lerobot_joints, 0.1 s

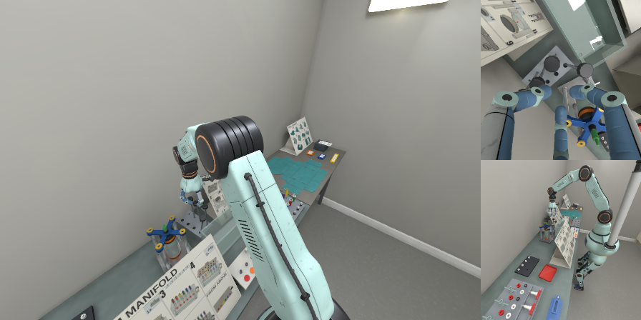R joints 11 29 89 1 57 -128, 530 -108 255, 0 0 -100, -44 90 0, 29, tips 0 -23 146, 19 11 145, -19 11 145. Torso joints 309. Base. Camera 29 143 804, 57 -63 -53, -74 -67 0
{"j1.pos": 11.5, "j2.pos": 29.3, "j3.pos": 88.9, "j4.pos": 1.0, "j5.pos": 56.6, "j6.pos": -128.1, "grip.pos": 21, "thumb_x.pos": 0.0, "thumb_y.pos": -23.4, "thumb_z.pos": 145.5, "index_x.pos": 19.3, "index_y.pos": 11.4, "index_z.pos": 144.9, "middle_x.pos": -19.0, "middle_y.pos": 11.1, "middle_z.pos": 145.1, "t1.pos": 309.3, "forward.pos": 0.0, "left.pos": 0.0, "turn_left.pos": 0.0}

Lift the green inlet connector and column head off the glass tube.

{"j1.pos": 9.0, "j2.pos": 28.2, "j3.pos": 89.7, "j4.pos": 0.8, "j5.pos": 56.8, "j6.pos": -116.6, "grip.pos": 25, "thumb_x.pos": 0.0, "thumb_y.pos": -25.6, "thumb_z.pos": 147.0, "index_x.pos": 22.8, "index_y.pos": 13.2, "index_z.pos": 146.4, "middle_x.pos": -22.6, "middle_y.pos": 12.8, "middle_z.pos": 146.7, "t1.pos": 309.3, "forward.pos": -0.1, "left.pos": 0.0, "turn_left.pos": 0.0}
